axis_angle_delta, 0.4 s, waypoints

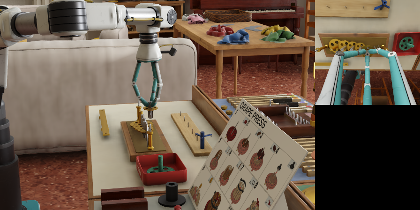R 525 -320 165, 1 0 -100, -60 -80 0, 9, tips 0 -11 199, 9 5 200, -10 5 200. Camera 84 -1965 616, 26 93 -26, 96 -28 -2

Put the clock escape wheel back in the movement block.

position: -1.3 0.0 -1.4; rotation: 0.13 0.99 -0.02 0.5; gripper: 0.0; thumb: 0.0 0.5 -0.2; index: -1.1 -0.6 -0.4; middle: 1.0 -0.5 -0.3
